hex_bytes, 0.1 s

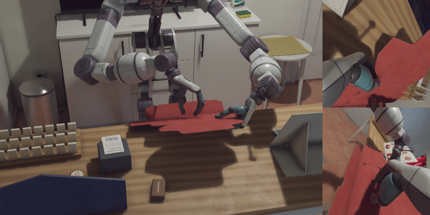R 126 1073 1647, -2 91 -41, 97 -7 -22, 37, tips 21 29 153, 30 86 155, 6 87 154. L 247 1042 1537, -99 14 9, -9 -90 43, 0, tips 22 -50 153, 29 -67 155, 7 -67 154. Base. Camera 1902, 0 54 84, 100 0 0

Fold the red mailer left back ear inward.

800800800800800800AFF800800800800800800800800800800800800800800800FFD800800800800800800800800800800800800
